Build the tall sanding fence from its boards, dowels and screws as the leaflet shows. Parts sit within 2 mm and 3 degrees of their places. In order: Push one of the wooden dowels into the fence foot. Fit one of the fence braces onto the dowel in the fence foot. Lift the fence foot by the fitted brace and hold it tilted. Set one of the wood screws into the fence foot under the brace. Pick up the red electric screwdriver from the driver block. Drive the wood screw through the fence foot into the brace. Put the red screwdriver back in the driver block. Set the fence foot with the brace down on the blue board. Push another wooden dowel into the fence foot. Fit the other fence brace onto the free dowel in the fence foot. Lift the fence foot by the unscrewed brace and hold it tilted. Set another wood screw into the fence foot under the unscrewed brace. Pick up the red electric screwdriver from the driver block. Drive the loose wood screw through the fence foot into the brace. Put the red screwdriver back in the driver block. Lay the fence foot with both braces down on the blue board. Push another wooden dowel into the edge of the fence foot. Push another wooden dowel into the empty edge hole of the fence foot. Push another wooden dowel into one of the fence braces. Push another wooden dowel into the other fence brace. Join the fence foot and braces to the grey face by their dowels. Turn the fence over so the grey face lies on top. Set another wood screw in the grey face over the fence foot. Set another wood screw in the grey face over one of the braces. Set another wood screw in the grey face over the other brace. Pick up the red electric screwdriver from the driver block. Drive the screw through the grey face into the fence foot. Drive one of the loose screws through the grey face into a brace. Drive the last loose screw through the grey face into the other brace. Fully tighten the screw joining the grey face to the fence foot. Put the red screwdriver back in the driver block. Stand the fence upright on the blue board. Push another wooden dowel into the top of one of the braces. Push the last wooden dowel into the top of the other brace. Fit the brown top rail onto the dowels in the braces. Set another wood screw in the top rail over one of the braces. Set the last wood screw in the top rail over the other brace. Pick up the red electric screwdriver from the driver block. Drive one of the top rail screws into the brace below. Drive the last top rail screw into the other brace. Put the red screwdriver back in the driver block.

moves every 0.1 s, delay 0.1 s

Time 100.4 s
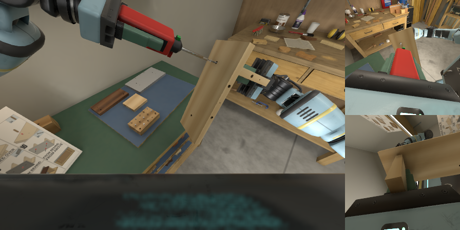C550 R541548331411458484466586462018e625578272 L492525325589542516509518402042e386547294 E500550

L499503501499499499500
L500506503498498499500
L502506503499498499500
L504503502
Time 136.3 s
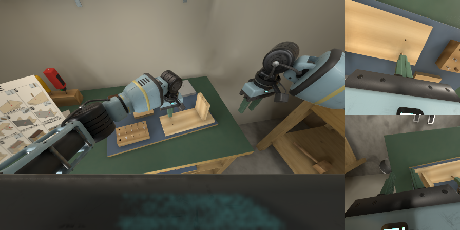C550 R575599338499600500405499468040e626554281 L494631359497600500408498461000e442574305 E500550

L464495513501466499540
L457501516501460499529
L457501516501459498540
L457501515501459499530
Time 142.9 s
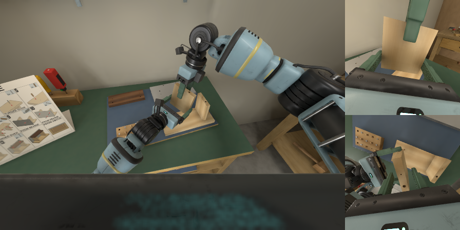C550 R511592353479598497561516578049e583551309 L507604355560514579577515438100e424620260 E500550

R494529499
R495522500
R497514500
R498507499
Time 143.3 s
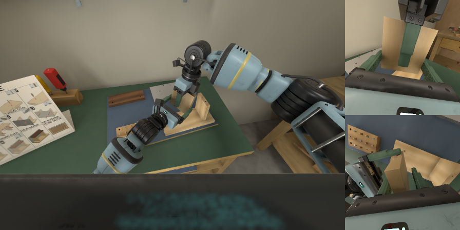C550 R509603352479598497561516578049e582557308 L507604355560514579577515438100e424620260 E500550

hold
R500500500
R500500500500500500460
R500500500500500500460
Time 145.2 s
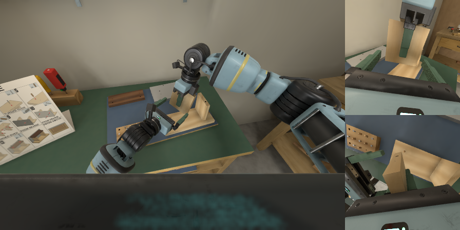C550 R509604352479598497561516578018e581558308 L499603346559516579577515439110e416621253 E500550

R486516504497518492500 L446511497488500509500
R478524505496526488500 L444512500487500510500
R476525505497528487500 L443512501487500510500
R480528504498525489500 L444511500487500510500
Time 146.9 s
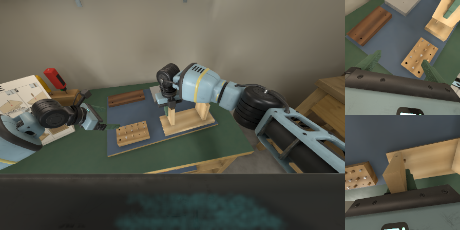C550 R497625355501600497594500535018e557563309 L428614342539575552572510431110e364577250 E500550

R502501501501501500500
R505503501501502500500
R506504501501502500500
R505504501501502500500
R503502501
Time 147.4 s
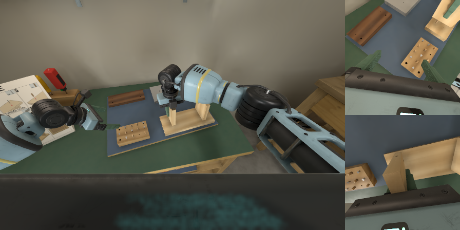C550 R499626355501600498595500532018e558563309 L428614342539575552572510431110e363578250 E500550

hold
hold
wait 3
R500500500501500499500
R500503500
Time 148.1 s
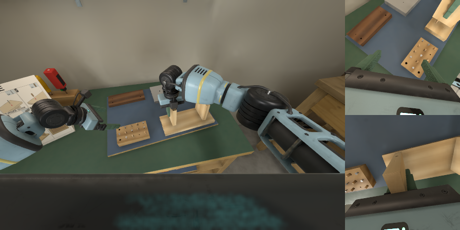C550 R499626356501600499595500531018e559564309 L428614342539575552572510431110e364578250 E500550

R500506499
R500508499
R500508500
R500509500
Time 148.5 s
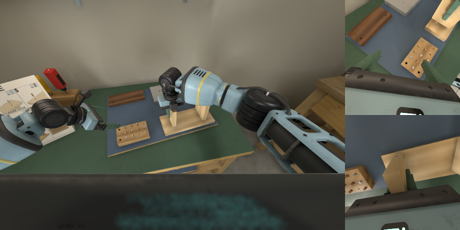C550 R499628355502600499595499531018e559565309 L428614342539575552572510431110e364578250 E500550

R500511501
R500514501
R500516501
R500518501
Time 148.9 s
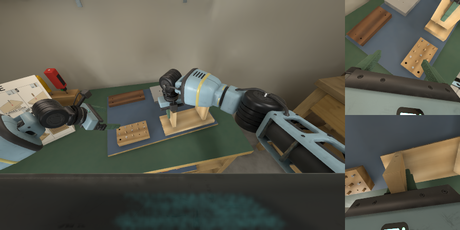C550 R499630356501600500595499531018e558566309 L428614342539575553572510431110e363578251 E500550

R501520500
hold
hold
R501516500
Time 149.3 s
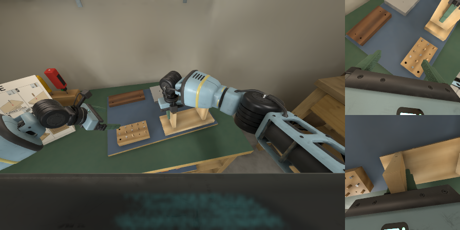C550 R499632357501600500595499531018e558567309 L428615342539575552572510431110e363578251 E500550

hold
R501515500
R500509500
R500504500500500500500 L501500503500502502494
R500501500 L512502502499510510500
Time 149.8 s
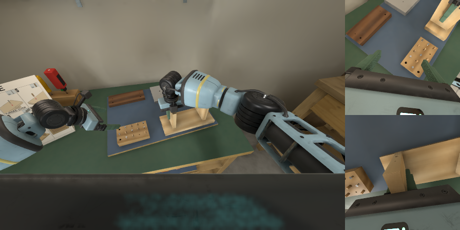C550 R499632356501600500595499531018e558566309 L428615342539576552572510431110e363578250 E500550

R500498500 L523504501498518519476
R500490500 L528505501497522522500
R500479500 L528506500496524522472
R501470500 L528507499494525521500
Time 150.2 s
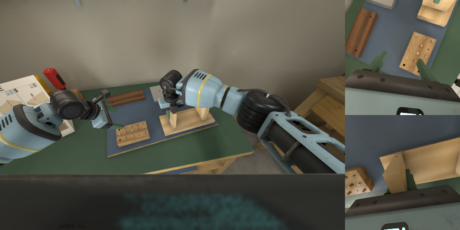C550 R499629355499600500595501531018e560566308 L438617342531587539546523414075e370581261 E500550

R500465499 L528508499493526520476
R502461498500500500500 L528508499493526518500
R504456498500500502500 L527507499492527517474
R507446497500499506500 L527507498491527516500
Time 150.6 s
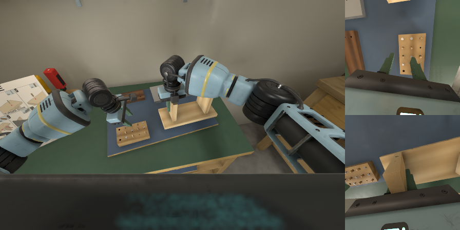C550 R500614355497600500595503531018e563559310 L450620342516596520503520402037e383582279 E500550

R508437496500499509500 L527508498490527514500
R512436494499499512500 L524517498490524511500
R514440492498499515500 L519524499491519509500
R517452492498499519500 L510519499495511505500
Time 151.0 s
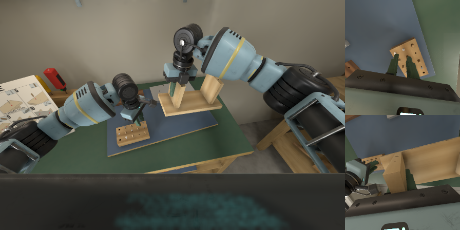C550 R503588353480598499593520532018e574551311 L461625341502600502464503407022e399581293 E500550

R519462492498499522500 L504508500
R521471491497498524500
R522475490497498526500
R523481489497499528500
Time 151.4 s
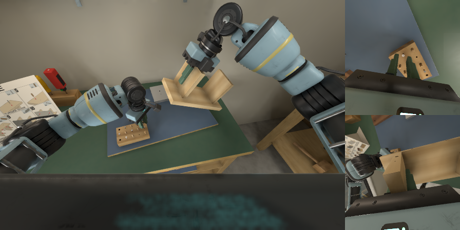C550 R511573349447584494579552532018e592553306 L463628341500600499458499409022e404581295 E500550

R524485489497499529500
R525490489496498530500
R525493489496498530500
R524497489496499530500
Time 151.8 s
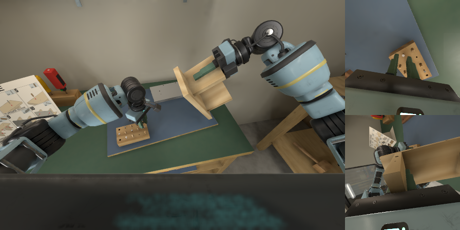C550 R521567344415552489547583530018e607567295 L463628341500600499458499409022e403581295 E500550

R523498489496499530500
R522501489496498529500
R521502489496498528500
R519503490496498526500
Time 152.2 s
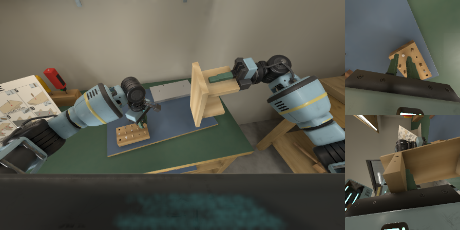C550 R531567340402509485506597525018e614583282 L463628341500600499458499409022e403581295 E500550

R517503491496499524500
R514504492496499522500
R513505492496498520500
R510505494497499516500
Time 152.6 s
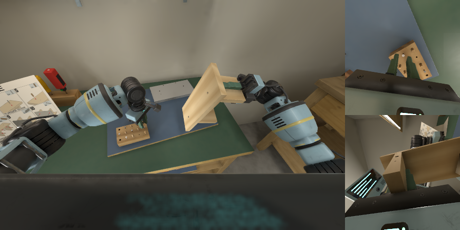C550 R538569336404475484472594519018e611596272 L463629341500600499458499409022e403581295 E500550

R508505495498499513500
R505503496499499509500
R502502498499500505500
R501501499500500503500
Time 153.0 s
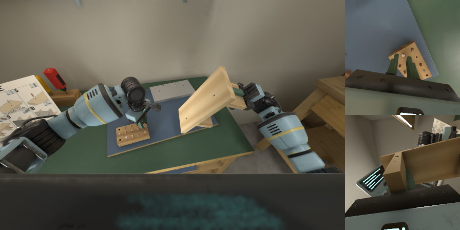C550 R542571334410460484458589516018e607602268 L463629341500600499458499409022e403581295 E500550

R500501499500500503500
hold
hold
hold
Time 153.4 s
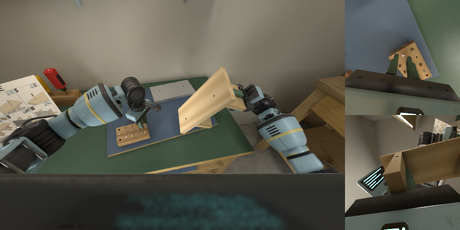C550 R542572334410459485457589516018e607603268 L463629341500600499458499409022e403581295 E500550

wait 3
L500505498
L501510497
L500512498
L500510500
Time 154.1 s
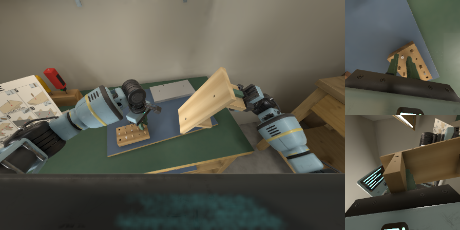C550 R542572334410459485457589516018e607603268 L463631341500600499458499409022e403582294 E500550

L500506500
hold
hold
L500500499500500500497
hold
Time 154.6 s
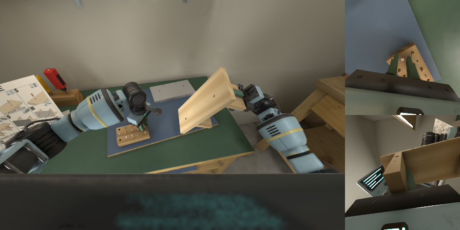C550 R542572334410459485457589516018e607603268 L463634341500600499458499409022e404583294 E500550

L500500500500500500497
hold
L500500500500500500497
hold
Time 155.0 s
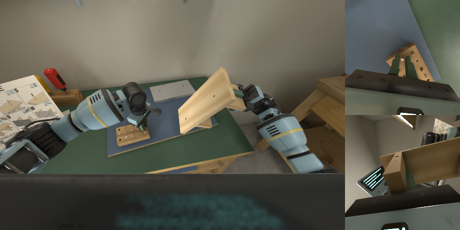C550 R542572334410459485457589516018e607603268 L463634341500600499458499409016e404583294 E500550

L500500500500500500497
hold
L500500500500500500497
hold
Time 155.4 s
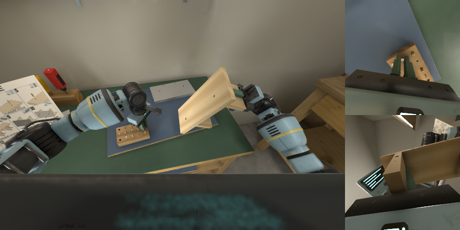C550 R542572334410459485457589516018e607603268 L463634341500600499458499409010e404584294 E500550

hold
hold
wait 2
L499488499
L500476499
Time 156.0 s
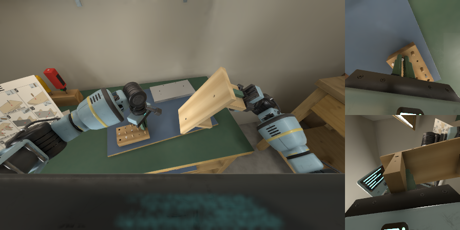C550 R542572334410459485457589516018e607603268 L463634341500600499458499409007e404583294 E500550

L502465499501500498500
L506459498501500496500
L518458493501499489500
L531460489502498482500
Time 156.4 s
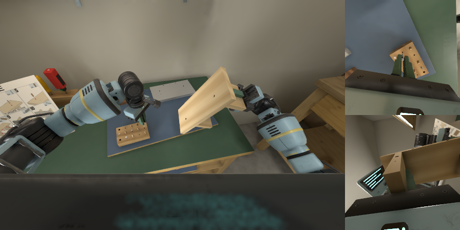C550 R542572334410459485457589516018e607603268 L464620340503600500458501409007e402579296 E500550

L536462487503498478500
L537462487503498477500
L537461487503498477500
L537461487502499477500
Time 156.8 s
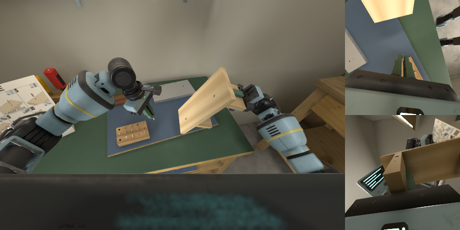C550 R542572334410459485457589516018e607603268 L478603336532595505464517408007e402580295 E500550

L537461486502499477500
L537460486502498477500
L536460487502498477500
L535459487502499477500
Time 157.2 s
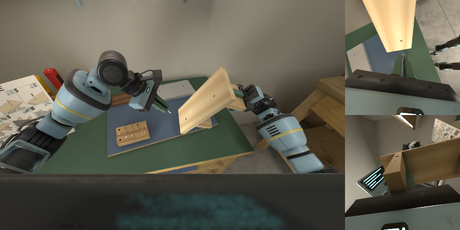C550 R542572334410459485457589516018e607603268 L494586330561578510475532408007e405584294 E500550

L535459486502499477500
L536460487502499478500
L540471490502499481500
L541482494502500485500
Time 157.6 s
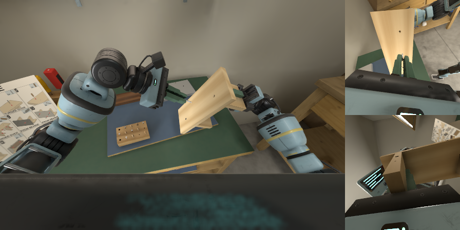C550 R542572334410459485457589516018e607603268 L510568325583554514489540409007e412589294 E500550

L528492498501500491500
L511498500
hold
hold
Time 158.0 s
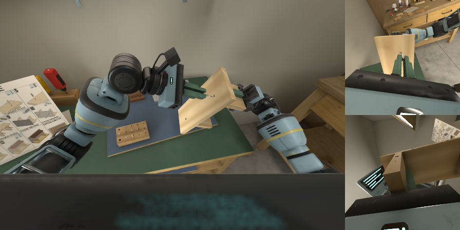C550 R542572334410459485457589516018e607603268 L522564324590541515496543410007e420592294 E500550

hold
hold
hold
hold
